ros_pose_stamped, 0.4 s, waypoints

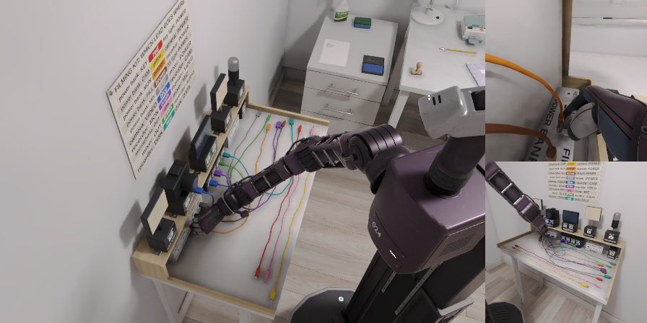R 453 -417 826, 65 -46 -61, 65 75 13, 1, tips 10 28 104, 14 47 104, 6 38 53, -8 35 47, -18 35 43. Base. Camera 555 293 2048, -22 -58 -78, -93 36 0
pose: {position: {x: 0.4529, y: -0.4169, z: 0.8257}, orientation: {x: 0.342, y: 0.828, z: -0.099, w: 0.433}}
gripper: {position: 0.0014}
thumb: {thumb_x: 0.0098, thumb_y: 0.0281, thumb_z: 0.1044}
index: {index_x: 0.0142, index_y: 0.0465, index_z: 0.1040}
middle: {middle_x: 0.0055, middle_y: 0.0378, middle_z: 0.0529}
ring: {ring_x: -0.0083, ring_y: 0.0355, ring_z: 0.0473}
little: {little_x: -0.0185, little_y: 0.0349, little_z: 0.0431}
base: {forward: 0.0000, left: 0.0000, turn_left: 0.000}

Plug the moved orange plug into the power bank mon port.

pose: {position: {x: 0.4577, y: -0.4191, z: 0.8257}, orientation: {x: 0.342, y: 0.828, z: -0.098, w: 0.434}}
gripper: {position: 0.0002}
thumb: {thumb_x: 0.0161, thumb_y: 0.0637, thumb_z: 0.0854}
index: {index_x: 0.0199, index_y: 0.0180, index_z: 0.0862}
middle: {middle_x: 0.0055, middle_y: 0.0373, middle_z: 0.0534}
ring: {ring_x: -0.0083, ring_y: 0.0356, ring_z: 0.0470}
little: {little_x: -0.0181, little_y: 0.0346, little_z: 0.0437}
